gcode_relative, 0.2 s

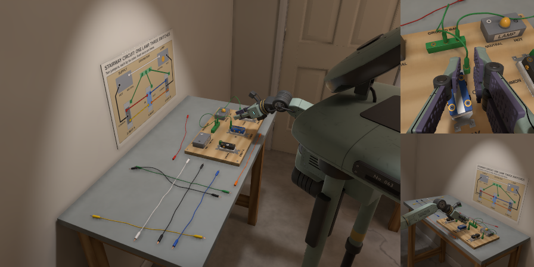R 761 -162 104, 80 23 -56, 27 -96 0, 17. Base. Camera -180 715 823, 69 -48 -54, -58 -81 -2

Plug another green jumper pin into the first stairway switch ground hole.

G91 G1 X-3.8 Y0.2 Z22.8 A-2.1 B7.2 C-0.2 S16.7
